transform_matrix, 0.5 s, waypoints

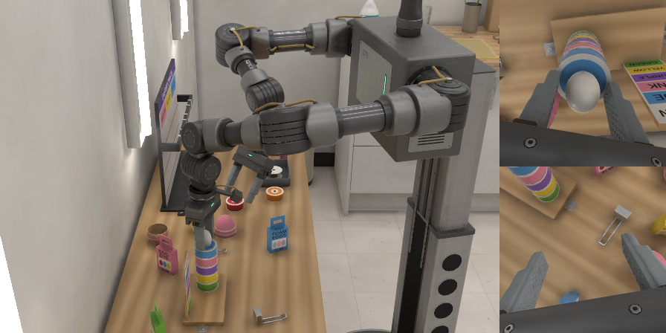R 489 -13 196, 49 28 -83, 50 -87 0, 77. L 608 138 163, 0 0 -100, 54 84 0, 46. Camera 769 1470 1089, -18 -86 -47, -98 21 -1
right matrix: 0.717 0.497 0.488 0.489 0.410 -0.868 0.281 -0.013 0.563 -0.001 -0.826 0.196; gripper: 0.077
left matrix: -0.844 0.536 -0.004 0.608 0.536 0.844 -0.002 0.138 0.002 -0.004 -1.000 0.163; gripper: 0.046

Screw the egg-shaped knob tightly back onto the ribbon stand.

right matrix: 0.717 0.498 0.488 0.489 0.411 -0.867 0.281 -0.013 0.563 -0.001 -0.826 0.196
left matrix: -0.875 -0.485 -0.003 0.607 -0.485 0.875 0.000 0.138 0.003 0.001 -1.000 0.163
